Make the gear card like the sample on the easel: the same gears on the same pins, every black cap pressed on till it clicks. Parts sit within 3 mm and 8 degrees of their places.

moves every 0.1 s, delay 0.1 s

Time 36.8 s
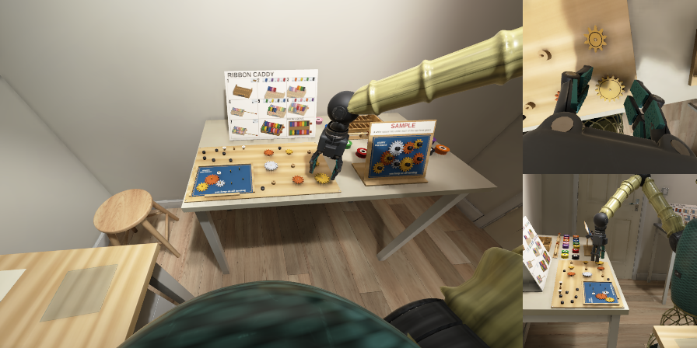C545 R558613370500600500589500455065e635492303

hold
hold
hold
hold
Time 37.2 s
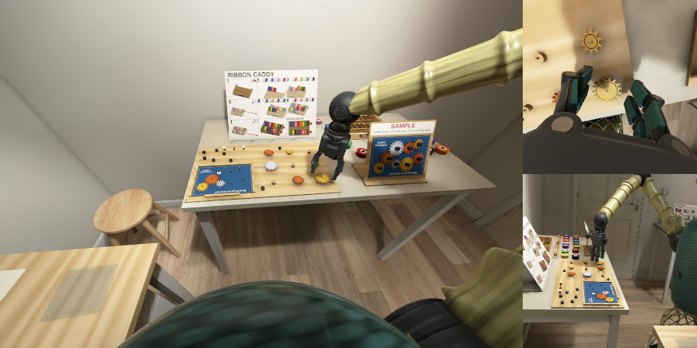C545 R559613370501600500589499455065e635492303

R499505499
R498510499500499500500
R498510500
R499507500
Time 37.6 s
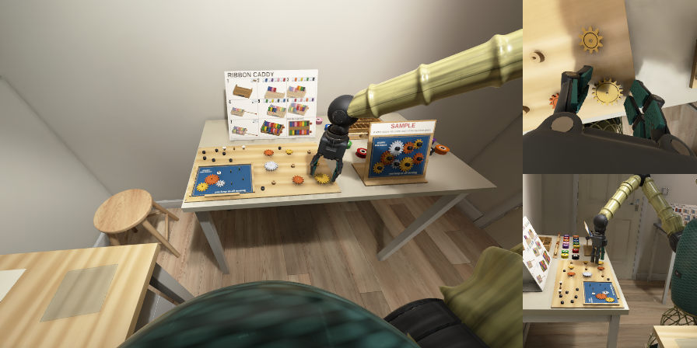C545 R559616370501600500590499455065e635492304

R500503499e502504502
hold
R500500500
hold
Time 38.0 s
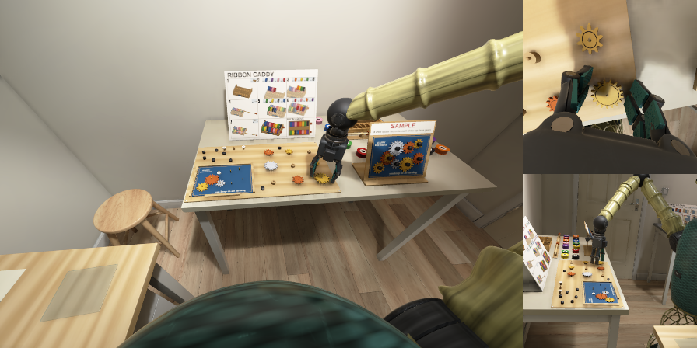C545 R559617370501600500590499455065e635493306

R499500500500500500481
hold
hold
hold
